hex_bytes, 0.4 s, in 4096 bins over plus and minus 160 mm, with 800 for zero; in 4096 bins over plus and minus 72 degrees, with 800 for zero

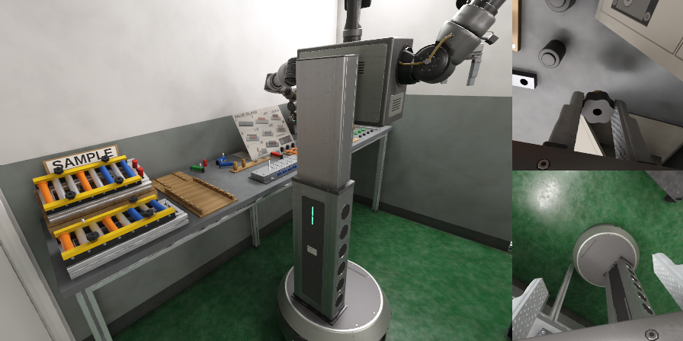R 737 102 1002, 0 100 0, 9 0 -100, 110. L 270 463 1807, 14 98 16, -74 0 67, 30. Base. Camera 525, -3 38 93, 100 7 0

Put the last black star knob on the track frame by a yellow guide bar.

8008008008008008000009E144B589800800800FFF800800800
